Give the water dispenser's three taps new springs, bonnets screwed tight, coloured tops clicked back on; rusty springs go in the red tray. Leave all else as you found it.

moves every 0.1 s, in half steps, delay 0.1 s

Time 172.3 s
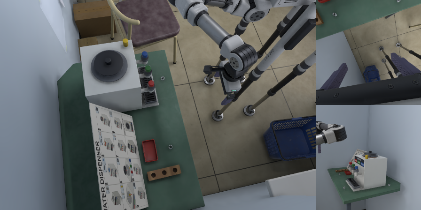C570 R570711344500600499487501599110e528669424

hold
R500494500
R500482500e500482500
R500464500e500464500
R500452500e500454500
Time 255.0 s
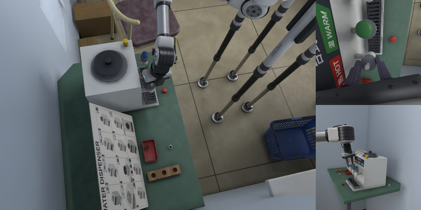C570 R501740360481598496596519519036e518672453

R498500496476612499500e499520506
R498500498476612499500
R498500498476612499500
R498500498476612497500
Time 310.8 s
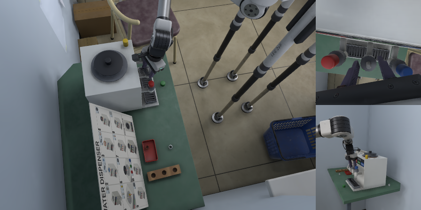C570 R497741378480598496453494588046e525663468

R500500500476612495500
R500500500476612495500e498518502
R500500500478612496500
R500500500478610496500
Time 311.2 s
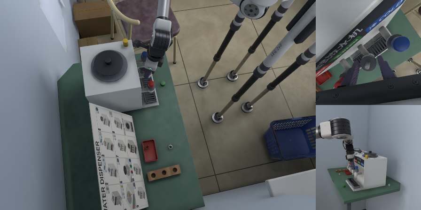C570 R497741378480598496533511594046e525665469

R500500500478610497500
R500500500476612497500
R500500500476612495500
R500500500476612495500e499520506
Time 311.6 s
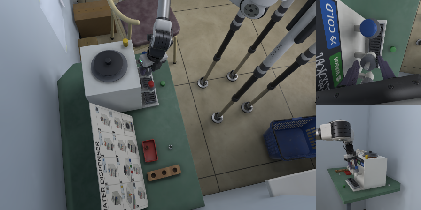C570 R497741378479598496590521538046e525668469

R500500500478612496500
R500500500478612496500
R500500500476610497500
R500500500476610497500
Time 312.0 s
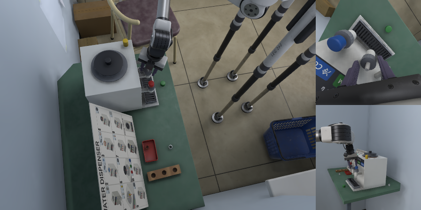C570 R497741378480598496584515448046e525672470

R500500500476612495500e500528504
R500500500478612496500
R500502500478612496500
R500500500478612496500
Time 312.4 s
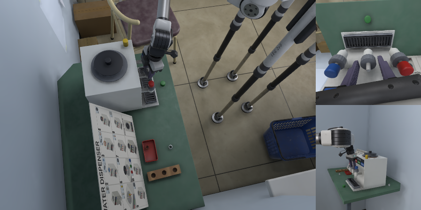C570 R497741378480598496529502404046e525676471

R500500500476612495500
R500500500476610495500
R500502500478604496500
R500500500488566499500
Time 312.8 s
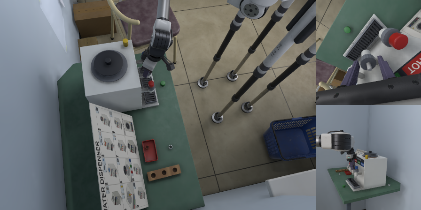C570 R497741378480598495442484420046e525682471

R500500500496524500500
hold
R500500500500500500483
hold
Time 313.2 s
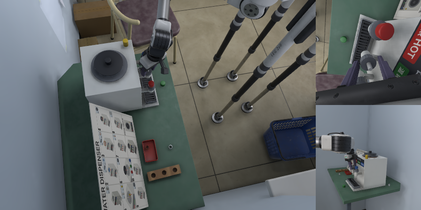C570 R497741378480598496427482434046e525682471

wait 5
R500500500500500500490
hold
hold
hold
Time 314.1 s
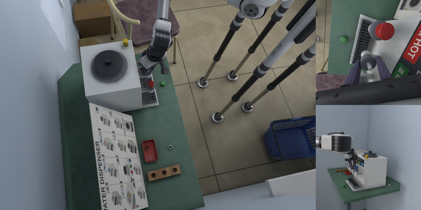C570 R497741378480598496427482434037e524682471

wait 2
R500500500508454501500
R500500498518410504500
R500500500522390504500
R500500500524388505500
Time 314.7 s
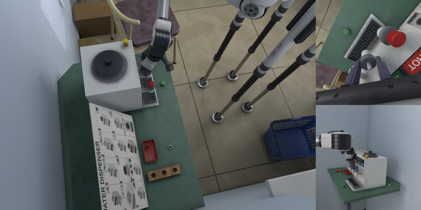C570 R497741378480598496471490405036e525679471

R500502500524388505500
R500500500524388505500e499484494
R498500500524388505500
R498498500526388505500
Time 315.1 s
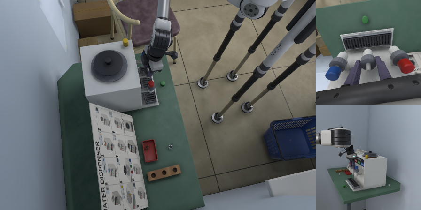C570 R497741378481598494550505413036e525675471

R498500500525388507500
R500500500525388509500
R498500500525388509500
R498502500525388509500
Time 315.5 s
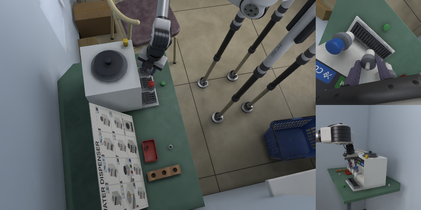C570 R497740378481598495596517479037e525671470

R498502500523388509500
R498502500521388508500
R498502500521388508500
R498502500523390507500e500490498
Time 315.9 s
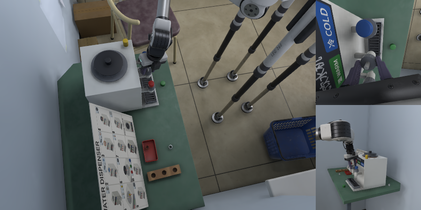C570 R497740378480598495579519558037e525667469

R498502500523390507500
R498502500524388505500
R498502500524388505500
R498502500524388505500
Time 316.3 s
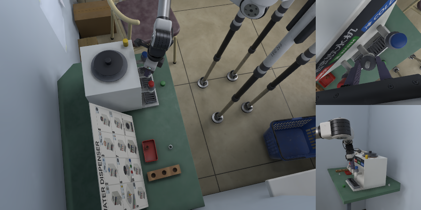C570 R497740378480598496521509597036e525665469

R498500500524388505500
R498500500524388505500
R498498500524388505500
R498500500523396507510
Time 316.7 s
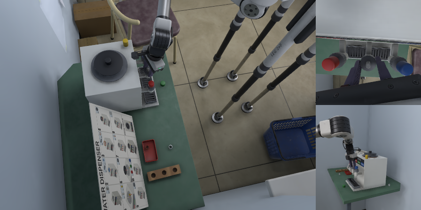C570 R497740379481598494435492576036e526662469

R498500500517434506500
hold
R498502500504496502500
hold
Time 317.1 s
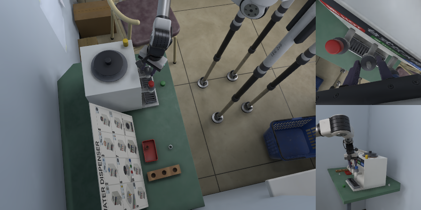C570 R497741378480598495416486553046e526661468

R500500500
R502500500500508502500
R500500500492546499500
R500500500482586496500e498514502
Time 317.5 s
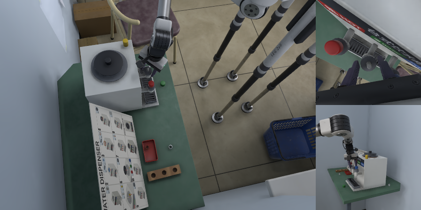C570 R497741378479598496424487564046e526661468

R500500500476606495500
R500500500476610495500
R500500500478612496500
R500500500478612496500
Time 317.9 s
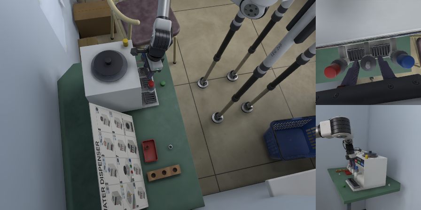C570 R497741378480598496492503600046e525664468

R500500500476612497500
R500500500476612497500e499516506
R500500500476612495500
R500500500476612495500
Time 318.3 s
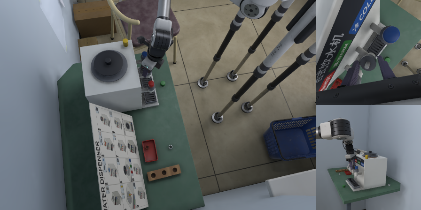C570 R497741378480598496567517572046e525666469

R498500500478612496500
R500500500478610496500
R500500500476610495500
R500500500476612497500e499524506
